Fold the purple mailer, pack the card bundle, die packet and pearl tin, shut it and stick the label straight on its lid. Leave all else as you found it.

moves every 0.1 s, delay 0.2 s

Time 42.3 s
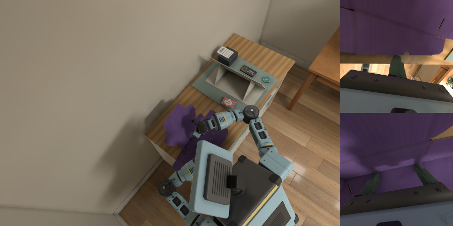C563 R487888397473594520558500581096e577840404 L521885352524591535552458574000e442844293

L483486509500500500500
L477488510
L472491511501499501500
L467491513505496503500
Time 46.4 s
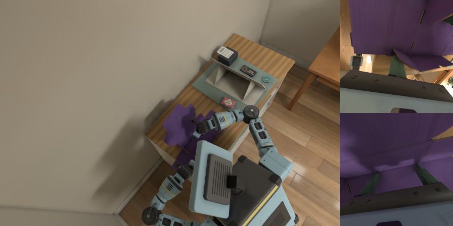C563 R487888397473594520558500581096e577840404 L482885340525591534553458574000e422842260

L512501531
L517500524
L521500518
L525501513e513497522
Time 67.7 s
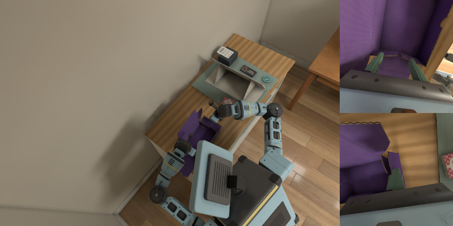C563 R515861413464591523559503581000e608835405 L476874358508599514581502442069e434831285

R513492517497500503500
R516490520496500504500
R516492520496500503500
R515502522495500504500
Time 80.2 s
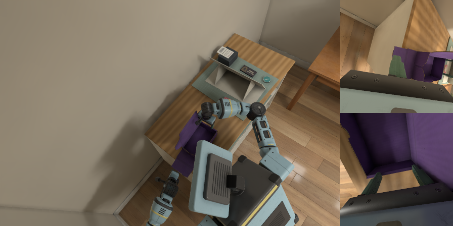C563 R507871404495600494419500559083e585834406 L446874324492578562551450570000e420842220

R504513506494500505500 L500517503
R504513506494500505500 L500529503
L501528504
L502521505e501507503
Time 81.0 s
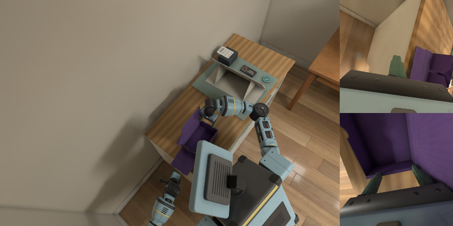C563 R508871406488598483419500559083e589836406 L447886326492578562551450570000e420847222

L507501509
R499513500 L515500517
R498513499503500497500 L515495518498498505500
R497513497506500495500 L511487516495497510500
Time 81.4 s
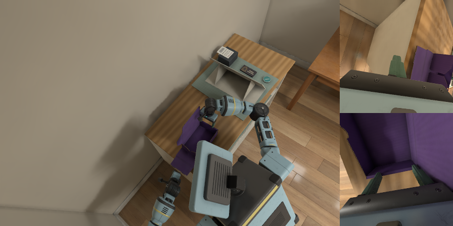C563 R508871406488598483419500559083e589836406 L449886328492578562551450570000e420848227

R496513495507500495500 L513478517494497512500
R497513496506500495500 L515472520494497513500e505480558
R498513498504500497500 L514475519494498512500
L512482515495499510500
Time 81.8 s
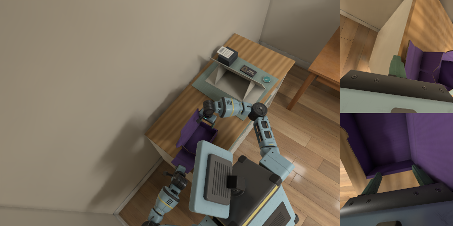C563 R507871405494599492419500559083e585834406 L455879336479581555554463575000e420844249

L510485513495499509500
L510485514495499509500
L512487517494499512500
L513490518493499514512e521473541
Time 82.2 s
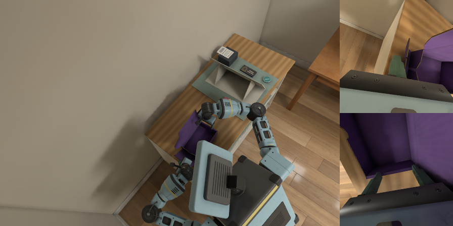C563 R507871404495600494419500559083e585834406 L460870342465581548557478579000e424837266

L513491517493499512500e523466536
L512491515495500509540e521468527
L508494512497500505500e514478516
L505497509499500502500e508485508
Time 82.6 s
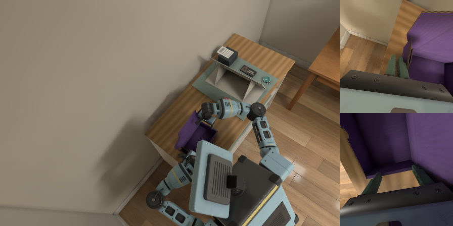C563 R507871404495600494419500559083e584834406 L466864350449577538558499581026e432824282

L504497507e506488505
L505497508500500499520e505491505
L507501510e507496507
L508506512501500499497
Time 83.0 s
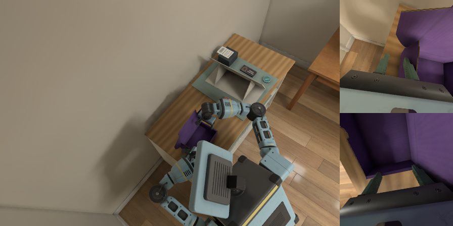C563 R507871404495600494419500559083e584834406 L468863353448577537558500581053e436819286

L509509513506501495500
L509511513511501491500
L509512513513501489500
L508512512513500489500
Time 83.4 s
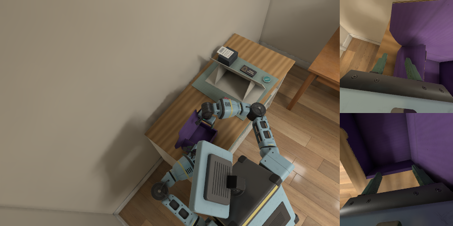C563 R507871404495600494419500559083e585834406 L471866358452576544558490581049e436822287

L505508508508500493500
hold
hold
hold
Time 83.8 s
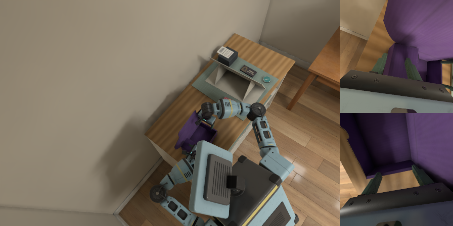C563 R507871404495600494419500559083e584834406 L473868361459574553556474579050e434827285

L503512505504501497497
L506522508506500495494e499516499
L503525505501500499500e501511502
L500521502494500504488
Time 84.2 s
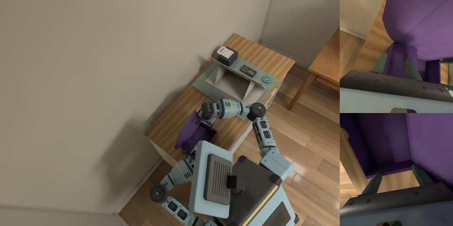C563 R507871404495600494419500559083e585834406 L474873362462572557555468577045e434831285

L498519500489500508500
L500517501487501509495
L499516500486501510500
L498515500487500509490
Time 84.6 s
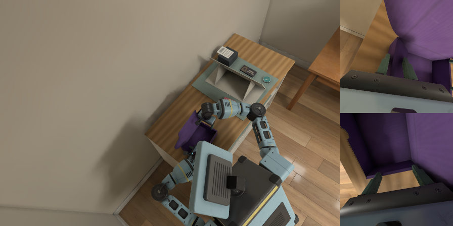C563 R507871404495600494419500559083e584834406 L474879361454575547558485580032e438830290

L497510499492500505500
L498505500497501501490
L497504499498500500490
L496503498499500500490
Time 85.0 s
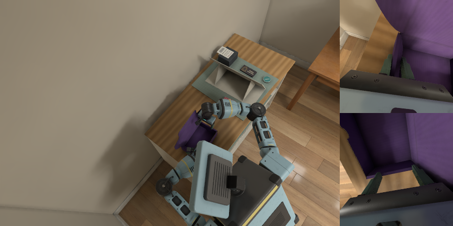C563 R507871404495600494419500559083e584834406 L473881361448576538558499581023e441830294

L496501497499500500490e497496497
L496499497498500500490
L496498497
hold
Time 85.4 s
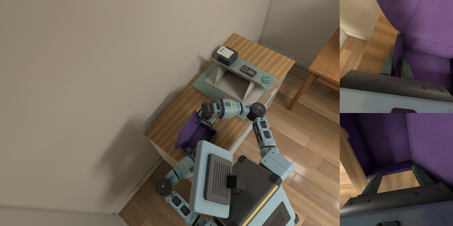C563 R507871404495600494419500559083e585834406 L473881360449576539559498581021e440829293

hold
L496501498498499502490
hold
hold
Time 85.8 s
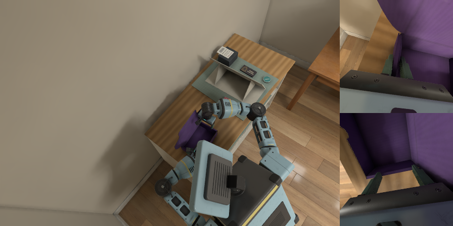C563 R507871404495600494419500558083e584834406 L473881360449577539559498581019e440829292

hold
hold
hold
hold
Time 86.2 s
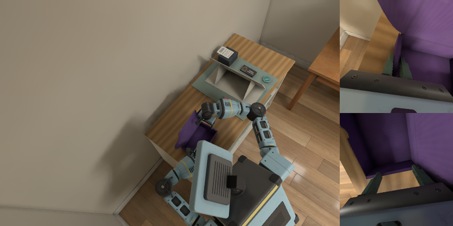C563 R507871404495600494419500558083e584834406 L473881360449576539559498581017e440829292

L498503501498500501510
L499505502498500501505
L499505503
L499502501499500501478
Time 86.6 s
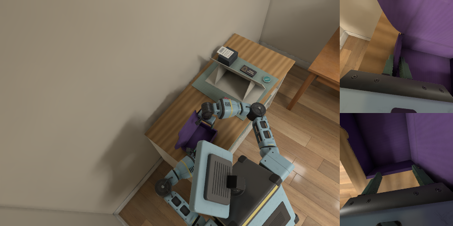C563 R507871404495600494419500558083e584834406 L473881360449577539559499581023e440829293

L497499499
L497498498
hold
L498500500
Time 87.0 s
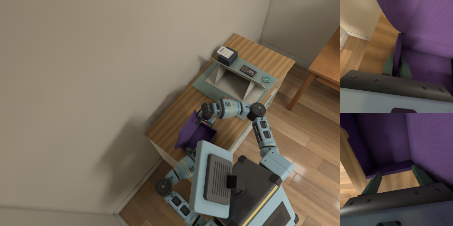C563 R507871404495600494419500558083e584834406 L473881360448576539559499581015e440829292

hold
hold
L499509501500500500497
L499517501
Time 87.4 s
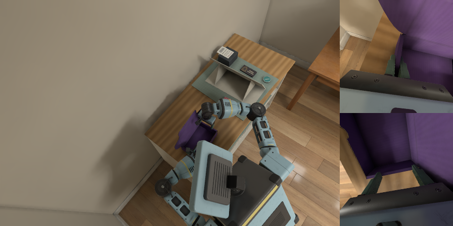C563 R507871404495600494419500558083e584834406 L472881359448577538558500581009e440829292

L499522501
L500524501499501499506
L499519502
L499517502500501500510
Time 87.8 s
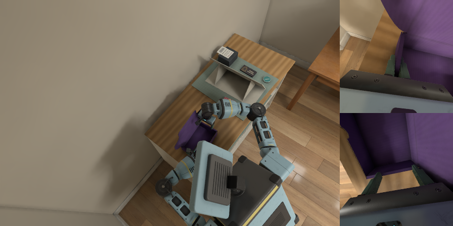C563 R507871404495600494419500558083e584834406 L472885359448577537558500581010e440832293

L499520502501501501503e500506500
L498523502
L497523502
L497520502
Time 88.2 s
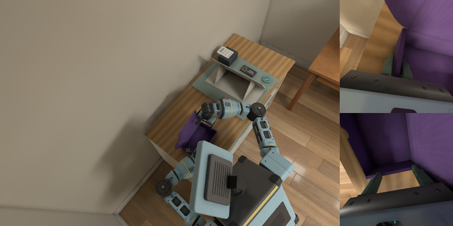C563 R507871404495600494419500558083e584834406 L473886359450578537558499581013e440832292

L496506502
L496493502
L497492503503500505500
L499496503
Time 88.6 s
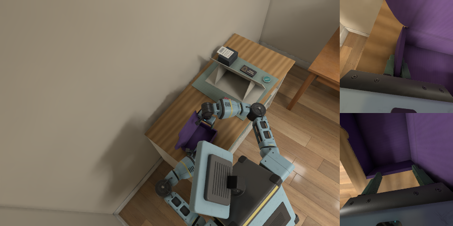C563 R507871404495600494419500558083e584834406 L472885359450579536558500581013e440832292

hold
hold
L502487499501500501517e500490500
L505474496e501481500
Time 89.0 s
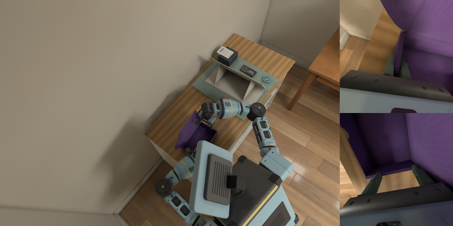C563 R507871404495600494419500558083e584834406 L472884359448577537559500581013e440831293

L506463496e501476499
L503460496499500497470e498467494
L488468489498503486500e476476470
L473479482498506475500e454499444
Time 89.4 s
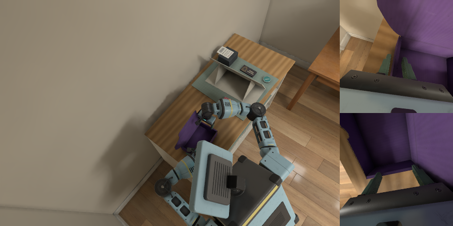C563 R507871404495600494419500558083e584834406 L474869357449577538559499581022e440820291

L465485478499507469500e451514431
L464487480499507468500
L464487490498507469500
L463489501498507470500
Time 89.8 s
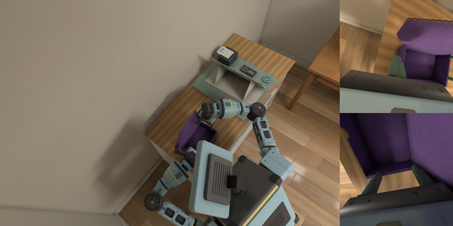C563 R507871404495600494419500558083e585834406 L462860347489590541560473575000e423823264

L466492516499505475500
L475496529499504482500
L496498536499502491500
L514500534
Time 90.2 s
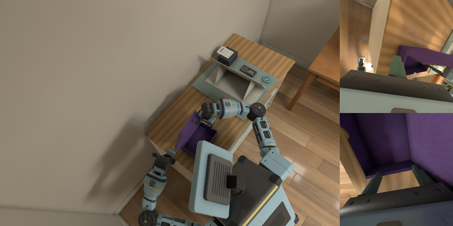C563 R507871404495600494419500558083e585834406 L448856350524588541552452571000e421831257

L518501517500500500500
L515501499e500497500
L515501489502498502500
L518501487503497505500
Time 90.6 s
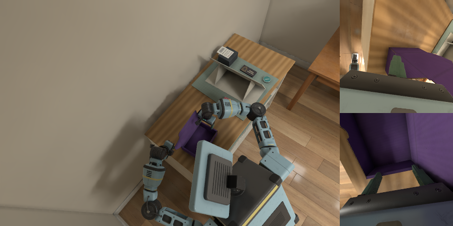C563 R507871404495600494419500558083e584834406 L453856360530586541551450570000e423830265

L523501491506494508500
L527501497509491512500
L530502504508491515500
L530502510506491517500
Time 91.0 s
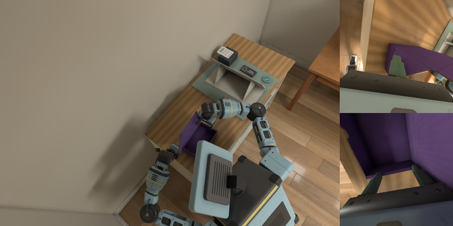C563 R507871404495600494418500558083e585834406 L461855356517586549550450570000e422828262

L528502516505491520500
L525501521504492521500e529476546
L517501526502493521500e534477544
L508501531502494520500e534483539
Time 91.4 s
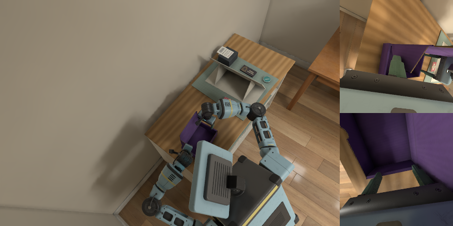C563 R507871404495600494418500558083e585834406 L473856361486582556554459574000e430819277

L498501532499496514500e528490529
L490500531496499507500e519494518
L485501526497500503500
L484501521
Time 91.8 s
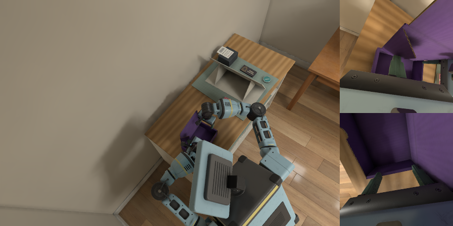C563 R507871404495600494418500558083e584834406 L473856375462577552556475579000e441814291

L489502512
L498501503
L512501487
L521501472500500498500
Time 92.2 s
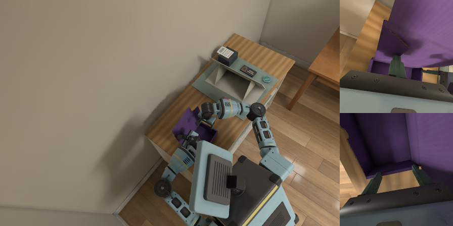C563 R507871404495600494419500558083e584834406 L469855380461576552557476579000e442815292

L513501463501502490500e479504479
R501510501 L502502460501504483500e466510464
R504496498 L503504465497504486500e476508472
R509481496500501499460e505498500 L512507472491502492534e493502491
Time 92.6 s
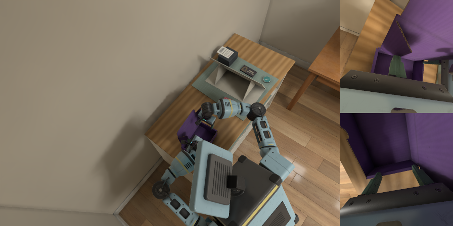C563 R507871404495600494419500558083e584834406 L476855367470579554556469577000e434817283

R514475501500501500460e509489500 L519509475482503494500e505499503
R517482507500503500460e507490501 L519512476475504493500e508500511
R517486512495514499460e513492500 L517515479473504492500
R516489514490527498460 L514519483474504492500
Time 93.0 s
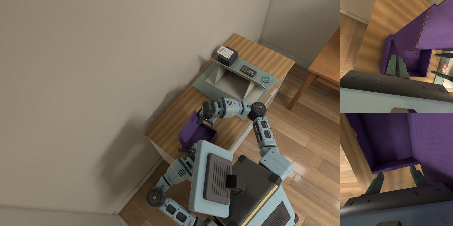C563 R511864404496600494419500559057e588831406 L482859355485591539555475580020e434817283

R513489516488532497465 L509524490478504494500
R509492519487533497500 L503530496482503495500
R503494521488532497500 L494532504490501497500
R499496523488532497500 L488530509497500499466
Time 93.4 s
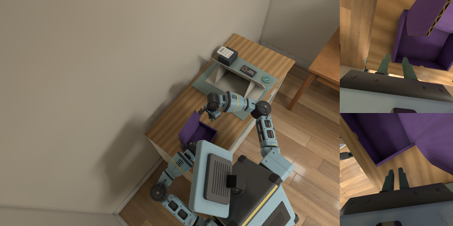C563 R517859411495598481449514585000e592830406 L487868349498600505558497581034e438823289

R496497523488533497500e494496500 L491519507
R494497523488532497500 L497507502
R491497521488532497500
R488498520488532497500
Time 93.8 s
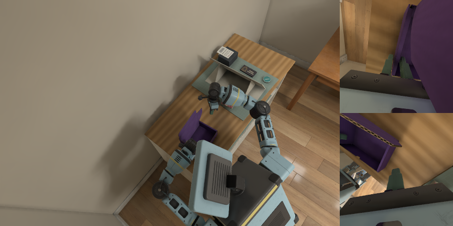C563 R516857421487593467497533594000e588828406 L484878351500600499558500581010e438828290

R484498518488532497500
R482498515489530497500
R480498512494519498500
R479498509
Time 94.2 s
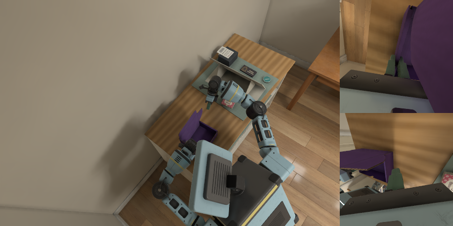C563 R510856429474587459542549577000e582829405 L484878351500600499558500581009e437828290

R478498501
R479499493
R483500486
R487500483e504501500
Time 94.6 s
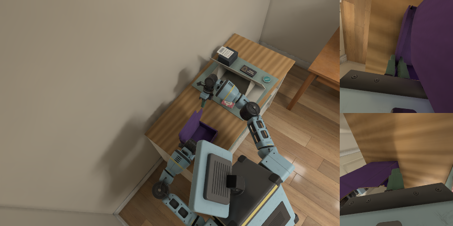C563 R499855430471586459551550570000e572827404 L484878351500600500558500581009e437828290

R493500489
R498500497
hold
hold
